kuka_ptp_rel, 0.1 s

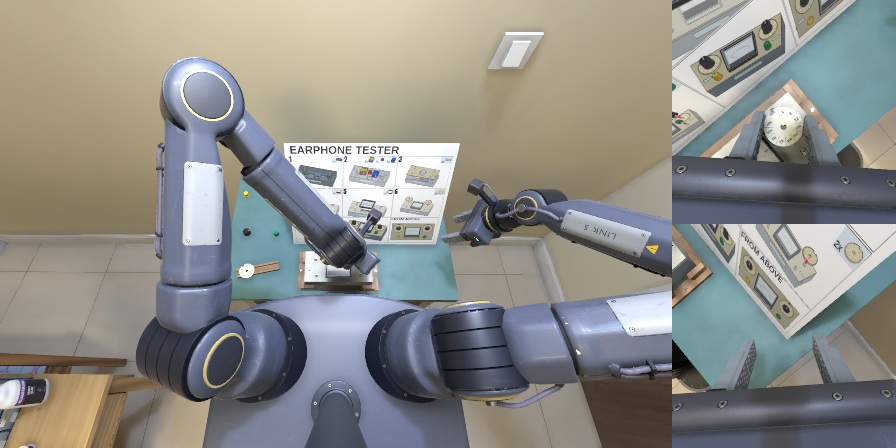R joints 84 38 61 126 127 -32 -44, 357 -302 904, 24 34 -91, 81 -58 0, 59. L joints -16 62 31 129 66 -43 98, 301 -70 865, 26 -26 -93, -71 -70 0, 40. Torso joints 570. Base. Head 0 63. Camera 35 -2 1563, 45 0 -89, 0 -100 0

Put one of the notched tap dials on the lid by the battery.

L: PTP_REL {A1 0.20, A2 0.73, A3 -0.34, A4 -0.25, A5 -0.97, A6 -0.12, A7 0.39}
L: GRIP(1.2)
